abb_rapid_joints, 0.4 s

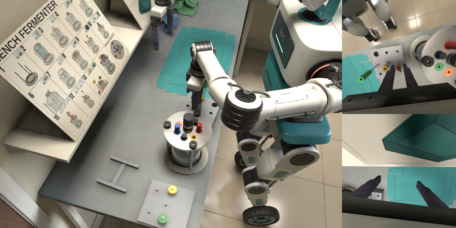R joints 103 37 -97 76 -80 94 -119, 550 -240 232, 0 0 -100, -39 -92 0, 128. L joints 100 24 -102 105 -83 80 57, 411 62 145, -1 0 -100, 38 93 0, 29. Torso joints 384. Base. Camera 501 791 973, 1 -63 -77, -100 -2 0
T_ROB_R: MoveAbsJ [103.3,36.9,-96.6,75.7,-80.0,93.8,-118.5], vmax, fine, tool0;
T_ROB_R: g_MoveTo 128.0;
T_ROB_L: MoveAbsJ [99.7,24.0,-102.0,104.8,-83.1,80.0,56.9], vmax, fine, tool0;
T_ROB_L: g_MoveTo 29.5;
Set_torso [384.1];
Set_base [0.0,0.0,0.0];

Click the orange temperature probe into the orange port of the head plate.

T_ROB_L: MoveAbsJ [99.4,24.0,-102.2,104.9,-83.5,79.6,57.1], vmax, fine, tool0;
T_ROB_L: g_MoveTo 6.5;
